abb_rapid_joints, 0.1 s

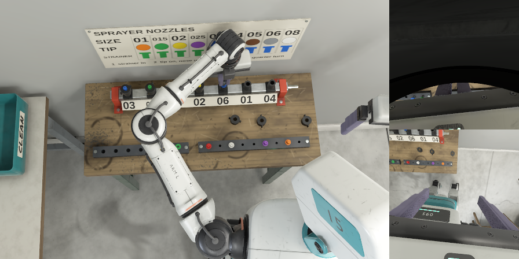R joints 152 22 -95 79 -34 116 -112, 300 -100 494, 0 0 -100, 0 -100 0, 128. L joints 99 38 -96 81 97 -91 54, 535 227 138, -1 0 -100, 19 -98 0, 11. Torso joints 385. Base. Camera 46 279 1399, 25 2 -97, 6 -100 -1
T_ROB_R: MoveAbsJ [151.7,22.3,-95.3,79.5,-33.9,115.6,-111.9], vmax, fine, tool0;
T_ROB_R: g_MoveTo 128.0;
T_ROB_L: MoveAbsJ [99.3,38.1,-95.8,81.5,97.3,-91.4,54.2], vmax, fine, tool0;
T_ROB_L: g_MoveTo 10.8;
Set_torso [385.5];
Set_base [0.0,0.0,0.0];

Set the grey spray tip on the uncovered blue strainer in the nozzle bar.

T_ROB_L: MoveAbsJ [98.8,38.1,-95.9,81.9,96.9,-90.8,54.5], vmax, fine, tool0;
T_ROB_L: g_MoveTo 7.3;
